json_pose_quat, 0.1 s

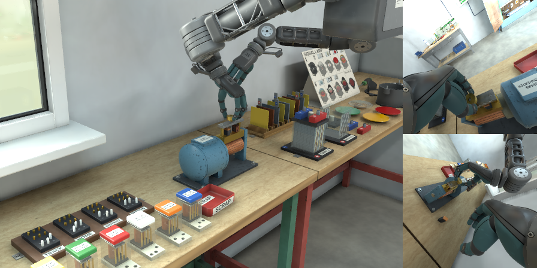R 539 -112 245, 39 11 -92, -17 98 4, 46, tips 15 16 124, 21 77 125, 4 77 125, -12 78 122. L 406 82 195, -1 0 -100, 99 16 -1, 23, tips 15 -28 124, 21 -65 126, 4 -67 126, -12 -61 122. Base. Camera -536 1266 707, 63 -69 -36, -74 -68 2
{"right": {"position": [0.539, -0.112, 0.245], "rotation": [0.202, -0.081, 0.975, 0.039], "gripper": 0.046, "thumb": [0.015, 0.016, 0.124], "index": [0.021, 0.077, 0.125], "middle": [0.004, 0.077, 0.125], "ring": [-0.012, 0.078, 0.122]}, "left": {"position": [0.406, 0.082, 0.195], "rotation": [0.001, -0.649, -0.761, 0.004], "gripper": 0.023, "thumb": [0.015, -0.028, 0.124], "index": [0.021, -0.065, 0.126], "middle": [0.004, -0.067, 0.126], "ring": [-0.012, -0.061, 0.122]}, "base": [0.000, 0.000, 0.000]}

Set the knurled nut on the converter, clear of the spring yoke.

{"right": {"index": [0.021, 0.078, 0.125]}, "left": {"position": [0.404, 0.082, 0.195], "rotation": [0.003, -0.465, -0.885, 0.004], "gripper": 0.008, "thumb": [0.017, -0.037, 0.122], "index": [0.020, -0.058, 0.123], "middle": [0.004, -0.062, 0.124]}}
